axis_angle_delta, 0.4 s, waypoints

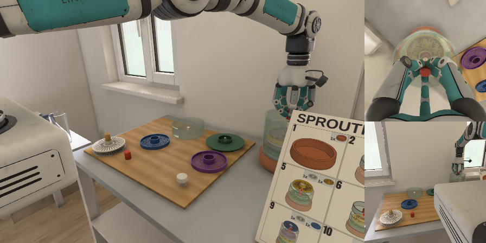R 786 -187 187, 0 0 -100, 0 100 0, 18, tips 0 -15 145, 15 -5 145, 10 14 145, -11 14 145, -16 -5 145. Base. Camera 81 -386 434, 67 64 -36, 67 -74 -6

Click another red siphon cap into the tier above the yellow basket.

position: 0.0 0.0 -3.0; rotation: -0.67 -0.74 -0.03 0.1; gripper: 0.3; thumb: 0.0 1.6 -1.0; index: -1.9 0.6 -1.2; middle: -1.3 -1.6 -1.3; ring: 1.5 -2.0 -1.6; little: 2.0 0.5 -1.3
base: 0.0 0.0 0.0
